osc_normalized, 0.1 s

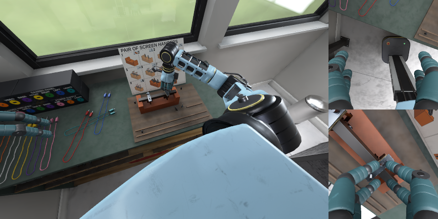R 463 -325 135, 2 0 -100, 54 -84 1, 9, tips 19 -13 131, 19 12 131, -19 13 131, -19 -13 131. L 360 200 379, 0 0 -100, 0 -100 0, 112, tips 19 66 131, 19 -66 131, -19 -66 131, -19 66 131. Base. Head -36 58. Camera 108 -39 630, 42 -31 -85, -59 -81 0

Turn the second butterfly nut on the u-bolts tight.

[0.000, 0.000, 0.000, 0.000, 0.000, 0.000, 0.77, 0.000, 0.000, 0.000, 0.000, 0.000, 0.000, 0.000, 0.000, 0.000, 0.000, 0.000, 0.000, 0.000, 0.000, 0.000, 0.000, 0.000, 0.000, -1.00, 0.000, 0.000, 0.000, 0.000, 0.000, 0.000, 0.000, 0.000, 0.000, 0.000, 0.000, 0.000, 0.000, 0.000, 0.000, 0.000, 0.000]
